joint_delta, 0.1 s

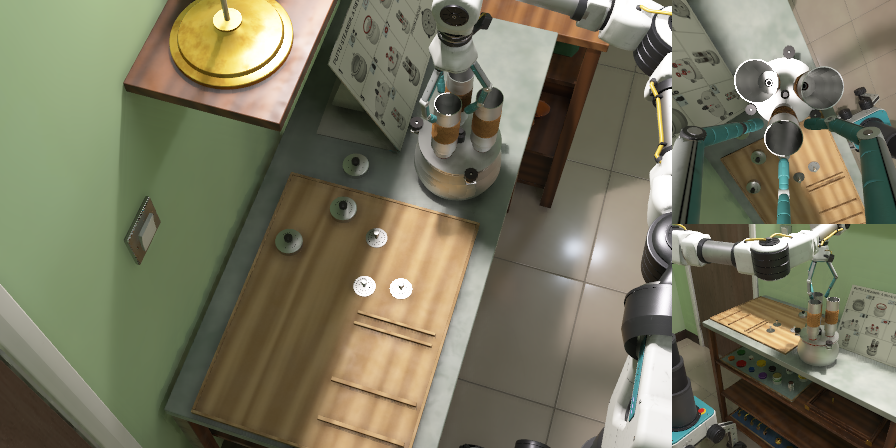R joints 82 85 -72 88 -91 100 61, 436 -539 283, 0 1 -100, -52 85 1, 64, tips 0 -38 199, 33 19 199, -33 19 200. Torso joints 445. Base. Camera 277 490 1747, 17 -44 -88, -96 -29 -4

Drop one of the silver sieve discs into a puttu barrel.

R505497507497499513500501t500500500i500500500m500500500 T505 B500500500
